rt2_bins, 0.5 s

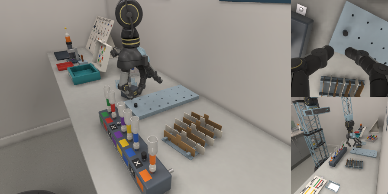R 633 -11 104, 3 1 -100, 91 40 3, 20, tips 0 -23 176, 30 125 157, 0 21 178, -30 119 162. Base. Camera 405 -584 434, 37 78 -50, 90 -44 -2

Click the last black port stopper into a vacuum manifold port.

0 133 143 109 128 128 128 221 128 128 128 128 128 128 128 128 128 128 128 128 128 128 128
